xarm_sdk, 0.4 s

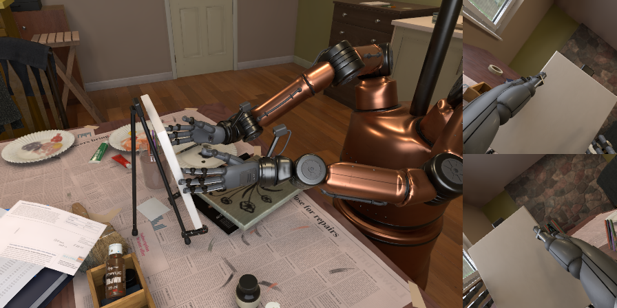R 753 -46 943, 62 78 7, 77 -62 15, 31, tips 58 74 73, 27 113 88, 5 122 93, -18 114 89. L 766 47 951, 48 -88 2, -87 -48 -6, 31, tips 57 -74 72, 28 -113 88, 5 -121 93, -18 -114 89. Camera 977 580 1315, -39 -76 -52, -88 47 -1
right.set_servo_cartesian([753.3, -45.6, 942.6, 65.4, -80.8, 166.1])
right.set_gripper_position(326)
right.move_thumb(57.7, 74.0, 72.5)
right.move_index(27.3, 113.4, 88.1)
right.move_middle(4.6, 121.6, 93.2)
right.move_ring(-18.2, 113.8, 89.0)
left.set_servo_cartesian([766.0, 46.7, 950.8, -73.1, -86.3, -168.1])
left.set_gripper_position(324)
left.move_thumb(57.4, -74.0, 72.5)
left.move_index(27.7, -113.4, 88.1)
left.move_middle(4.5, -121.1, 93.1)
left.move_ring(-18.1, -113.9, 89.2)

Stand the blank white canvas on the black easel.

right.set_servo_cartesian([759.0, -38.0, 923.3, 62.8, -80.1, 170.1])
right.set_gripper_position(169)
right.move_thumb(57.8, 74.1, 72.6)
right.move_index(27.5, 113.5, 87.9)
right.move_middle(5.6, 111.7, 100.2)
right.move_ring(-17.3, 106.2, 94.5)
left.set_servo_cartesian([771.2, 36.7, 930.7, -64.1, -85.6, -178.6])
left.set_gripper_position(167)
left.move_thumb(57.6, -73.8, 72.5)
left.move_index(27.8, -113.6, 87.9)
left.move_middle(4.9, -112.6, 100.3)
left.move_ring(-17.2, -105.7, 95.3)
